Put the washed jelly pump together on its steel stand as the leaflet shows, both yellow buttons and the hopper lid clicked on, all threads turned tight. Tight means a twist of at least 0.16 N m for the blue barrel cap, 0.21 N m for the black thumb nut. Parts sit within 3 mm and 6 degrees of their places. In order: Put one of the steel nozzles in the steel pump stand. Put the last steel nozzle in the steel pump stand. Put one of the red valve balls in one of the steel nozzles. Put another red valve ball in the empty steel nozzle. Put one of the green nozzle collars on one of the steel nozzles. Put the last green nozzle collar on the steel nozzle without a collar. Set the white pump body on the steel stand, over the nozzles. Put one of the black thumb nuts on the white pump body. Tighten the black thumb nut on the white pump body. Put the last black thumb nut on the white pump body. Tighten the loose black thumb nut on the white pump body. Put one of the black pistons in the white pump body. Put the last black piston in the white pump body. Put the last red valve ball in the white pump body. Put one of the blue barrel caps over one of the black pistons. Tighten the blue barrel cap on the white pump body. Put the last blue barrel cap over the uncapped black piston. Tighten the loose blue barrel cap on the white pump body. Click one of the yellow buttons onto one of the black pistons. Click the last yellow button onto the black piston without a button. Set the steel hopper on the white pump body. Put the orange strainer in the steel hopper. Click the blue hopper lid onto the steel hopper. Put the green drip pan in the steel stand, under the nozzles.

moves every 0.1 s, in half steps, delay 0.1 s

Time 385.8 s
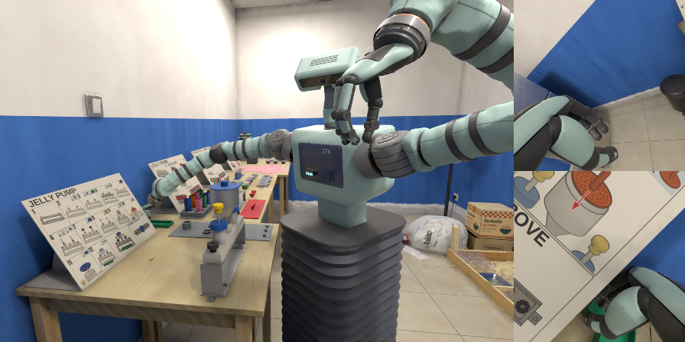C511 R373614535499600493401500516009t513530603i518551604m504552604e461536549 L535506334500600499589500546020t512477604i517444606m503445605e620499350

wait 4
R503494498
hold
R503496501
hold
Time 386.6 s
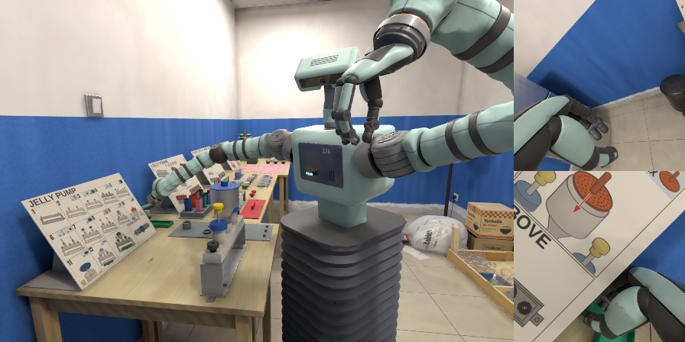C511 R374614534499600493401500516009t513530603i518551604m504551604e461536549 L535506334500600499589500546020t512477604i517444606m503445605e620499350

hold
R503478501
R507458503
R514446507
R520440513
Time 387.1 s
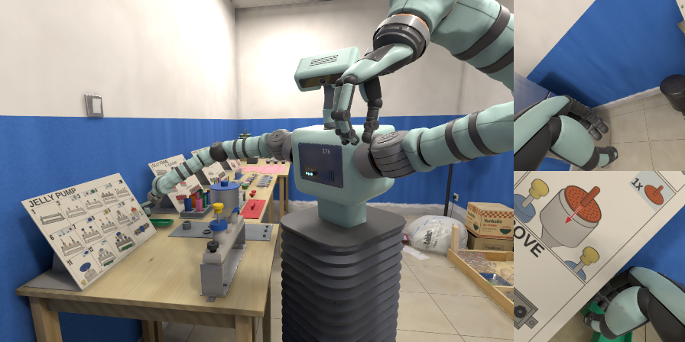C511 R374609535499600493401500516009t513530603i518551604m504552605e462530553 L535506334500600499589500546020t512477604i517444606m503445605e620499350

R522444515
R519456511e513462520
R512474507
R504488502
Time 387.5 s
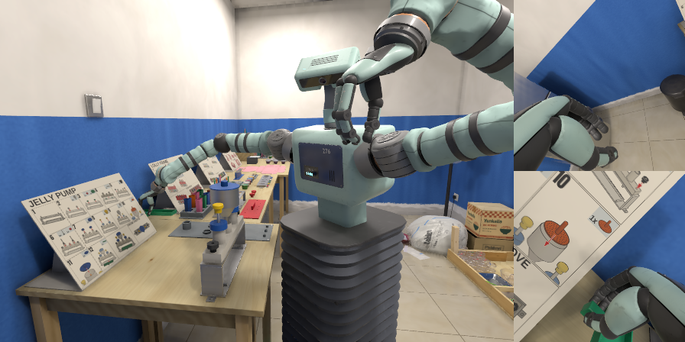C511 R378599537498600493401499516009t513530603i518551604m504552605e465523558 L535506334500600499589500546020t512477604i517444606m503445605e620499350

hold
hold
hold
B495503500
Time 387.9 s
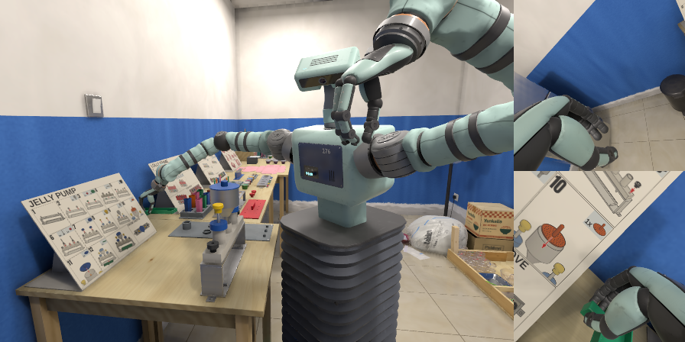C511 R378599538499600493401500516009t513530603i518551604m504552605e465523558 L535506334500600499589500546020t512477604i517444606m503445605e620499350

B486510500
B477517500
B469523500
B461528500
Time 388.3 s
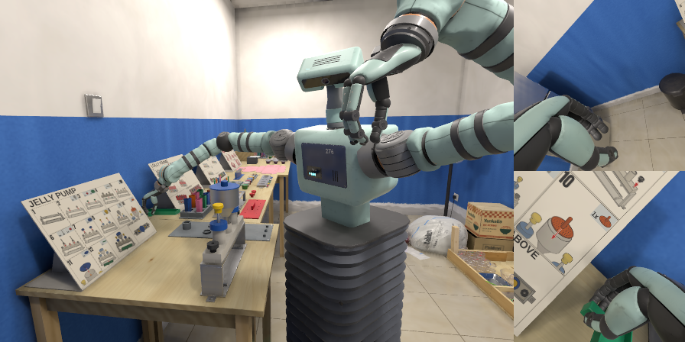C511 R386600537499600493401501516009t513530603i518551604m504552605e477522558 L543506334500600499589500547020t512477604i517444606m503445605e632499351

B455532499
B451535499
B448537500
B448538500
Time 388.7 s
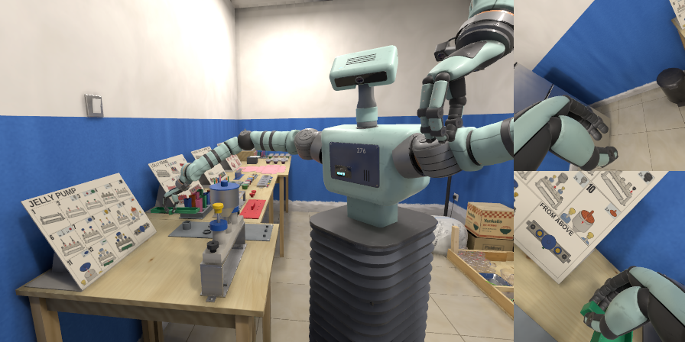C511 R412599537499600493401500516009t513530603i518551604m504552605e503522557 L569506333500600499589500546020t512477604i517444606m503445605e657499349

B449537500
B451535500
B456532499
B463527499
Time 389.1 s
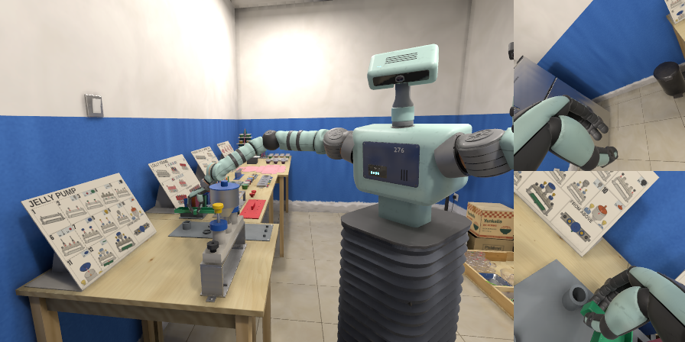C511 R439598535499600493401500516009t513530603i518551604m504552605e529523555 L596506331500600499589501546020t512477604i517444606m503445605e683499347

B470521500
B478515500
B488509500
hold
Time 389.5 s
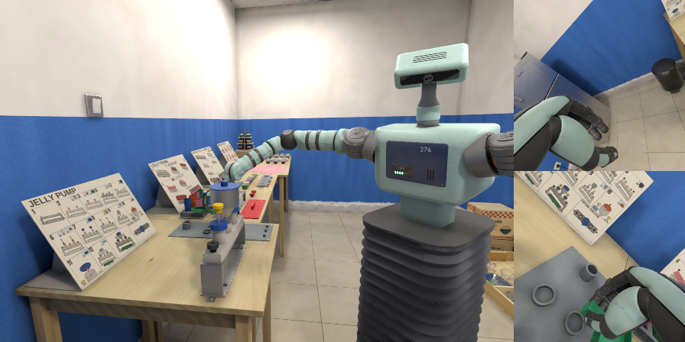C511 R454598534498600493401500516009t513530603i518551604m504552605e541523554 L611506331499600499589501546020t512477604i517444606m503445605e695499346

hold
hold
hold
hold
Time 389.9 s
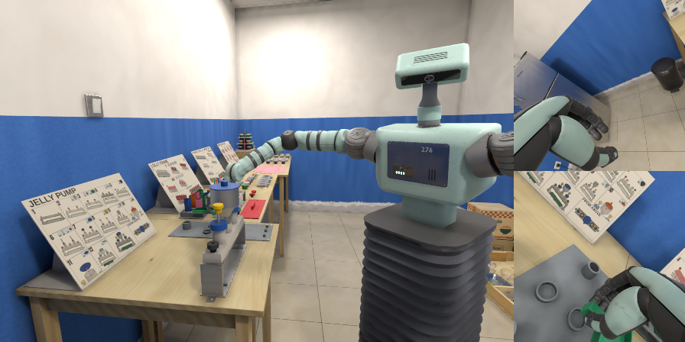C511 R453599534499600493401500516009t513530603i518551604m504552605e541523555 L609506330500600499589500546020t512477604i517444606m503445605e695499347

Rt503517493m500493496
hold
hold
hold
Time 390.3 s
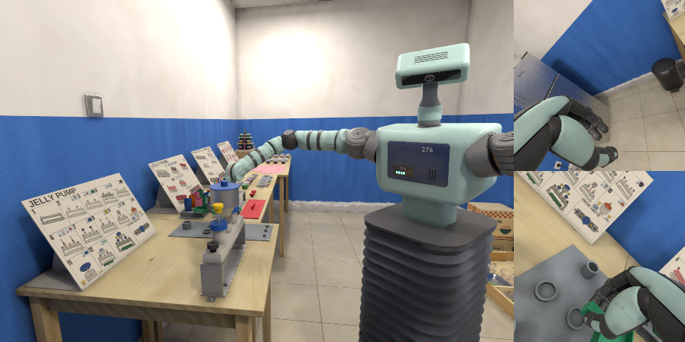C511 R454599535499600493401500516009t514529603i518551604m504551604e541523555 L611506331500600499589501546020t512477604i517444606m503445605e695499347

hold
R522486493500490500500
R545474485501480502500
R563466480501472502500
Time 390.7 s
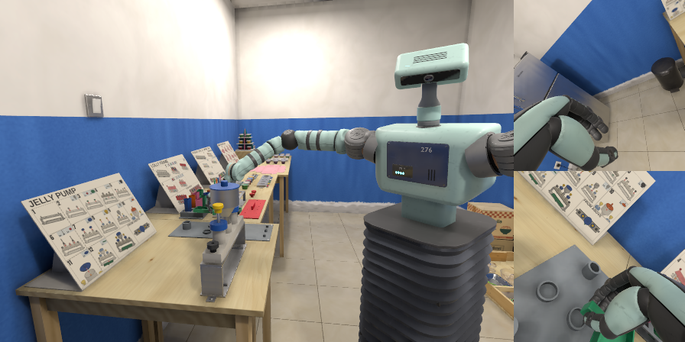C511 R456597533499600493401500511009t514529603i518551604m504551604e544519558 L610506331500600499589500546020t512477604i517444606m503445605e695499347

R576460474503464501500
R587458469503458501500m500494498
R594456465502456499500
R595456462502454499500
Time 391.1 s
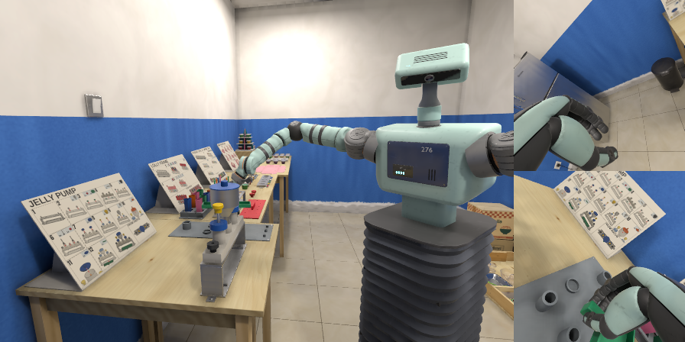C511 R473589527499600495401498484009t514529603i518551604m504551604e554509567 L610506331500600499589500546020t512477604i517444606m503445605e695499347

R594456460502452499500
R592458461502452499500
R592460461501452497500
R589464461501452497500
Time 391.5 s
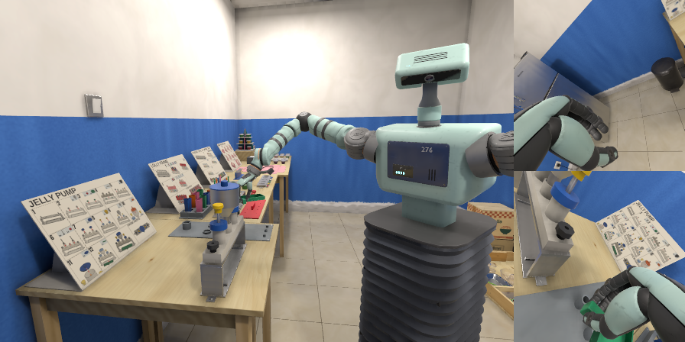C511 R493581519500600497413498451009t514529603i518551604m504551604e564500572 L610506331500600499589500546020t512477604i517444606m503445605e695499347

R584468460501452497500
R576472460501452497500
R571478458499452498500
R561490458499452498500
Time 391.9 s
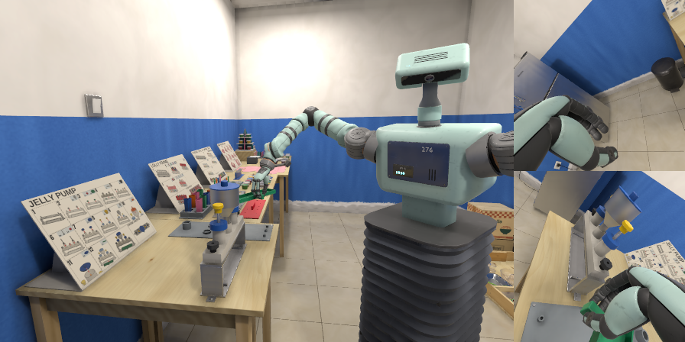C511 R510574511501600498436499423009t514529603i518551604m504551604e570496574 L610506331500600499589500546020t512477604i517444606m503445605e695499346

R549504454502454499500
R531520441499456498500
R515532428499458498500
R503542417499466498500
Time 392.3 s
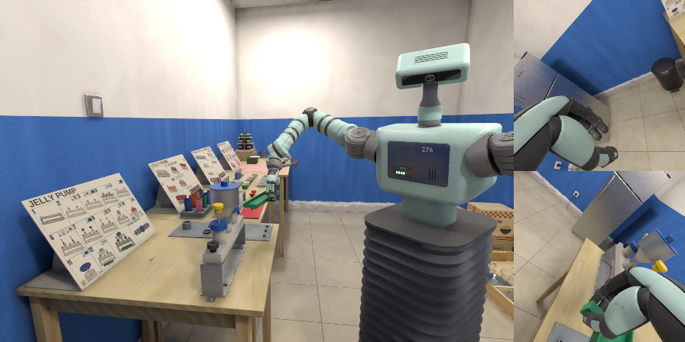C511 R519577499502600499465500406009t514529603i518551604m504551604e562501571 L611506331500600499589501546020t512477604i517444606m503445605e695499346

R491546410500476500500t501517493
R484546410500484500500e421552442
R480544408498490501500e425546429
R477544410499494503500e436546427
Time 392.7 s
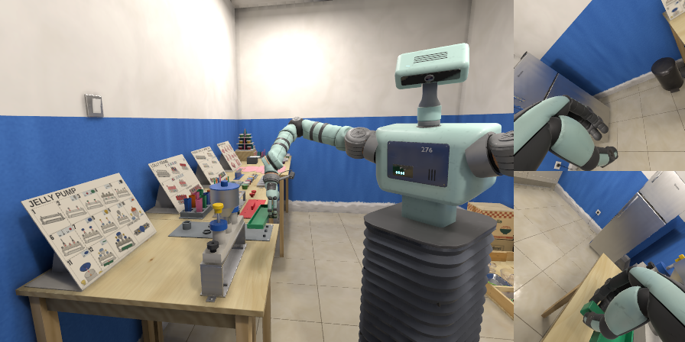C511 R516588479503600500482500402009t514529603i518551604m504551604e545512558 L610506331500600499589500546020t512477604i517444606m503445605e695499347

R474546412499496503500e441550421
R471546412
R472546413498498501500
R475550421
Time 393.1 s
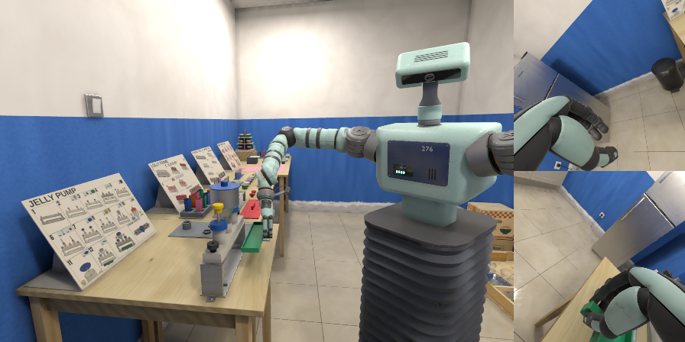C511 R510599459503600500485500401009t514529603i518551604m504551604e534523541 L610506331500600499589501546020t512477604i517444606m503445605e695498347

R476550434499500503500
R484546460
R492540484
R496522498
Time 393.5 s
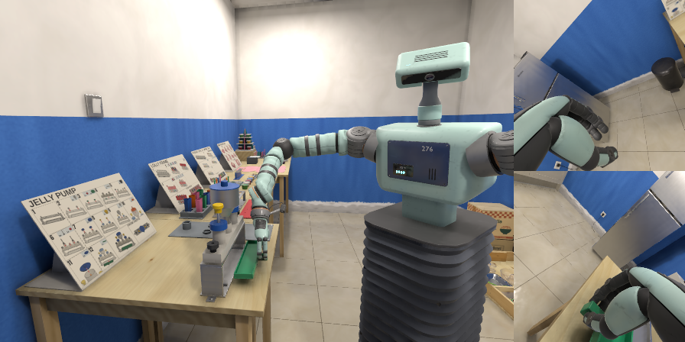C511 R506610447503600500487500401009t514529603i518551604m504551604e531533530 L610506330500600499589500546020t512477604i517444606m503445605e696498347

hold
hold
hold
hold
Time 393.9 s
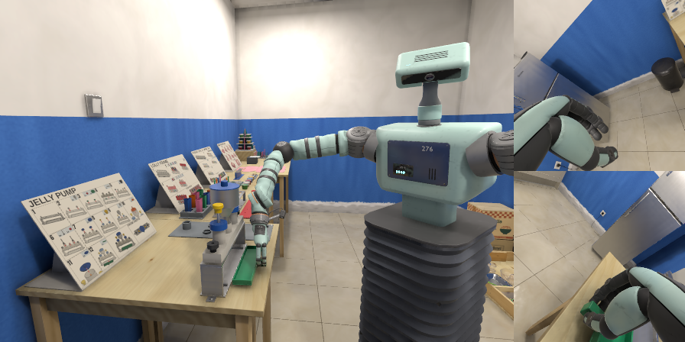C511 R506612447503600499486500401009t514529603i518551604m504551604e531533530 L610506331500600499589500546020t512477604i517444606m503445605e696498347

hold
hold
R501496504
hold
